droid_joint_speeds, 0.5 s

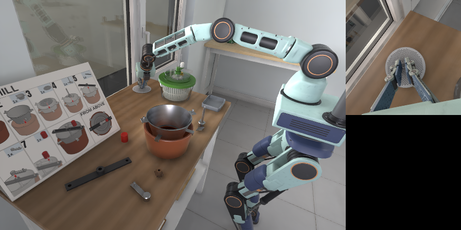R joints -4 76 9 44 133 -46 77, 814 -11 27, 40 -36 -84, -68 -74 -1, 11. Torso joints 378. Base. Camera 176 896 547, 35 -76 -55, -88 -46 8

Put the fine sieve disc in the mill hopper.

[0.01, -0.09, 0.02, 0.07, 0.00, -0.02, -0.01, 1.00, 0.000, 0.000, 0.000, 0.000]
